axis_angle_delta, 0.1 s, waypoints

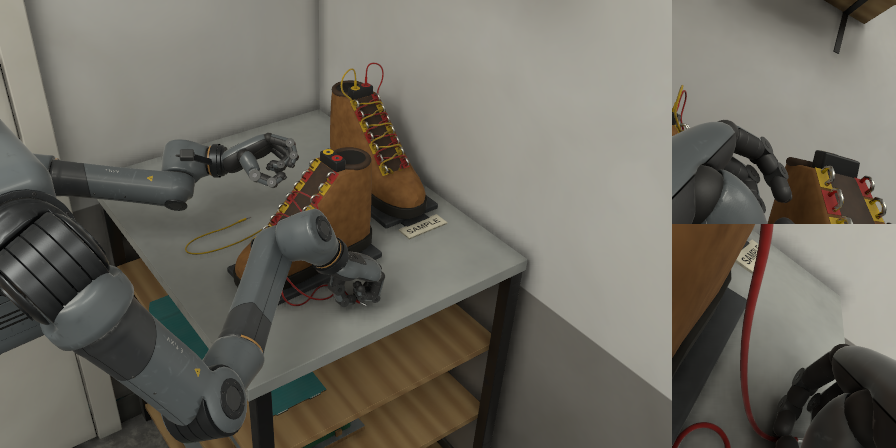R 608 -118 0, -1 1 -100, 97 -25 -1, 0, tips 17 38 108, 24 52 110, 6 44 68, -13 40 61. L 623 99 164, 29 -90 -33, -84 -8 -53, 3, tips 17 -32 108, 25 -60 109, 6 -44 75, -13 -40 67. Base. Camera -100 -944 951, 51 64 -58, 78 -62 0

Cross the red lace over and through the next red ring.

right position: 0.2 0.1 2.4; rotation: -0.17 -0.24 0.96 7.2; thumb: 0.1 0.4 -0.2; index: -0.1 -0.5 -0.3; middle: 0.0 0.0 0.0; ring: 0.0 0.0 0.0
left position: 0.0 0.0 0.0; thumb: 0.0 0.1 0.0; index: 0.0 0.0 0.0; middle: 0.0 0.0 0.0; ring: 0.0 0.0 -0.1
base: 0.0 0.0 0.0
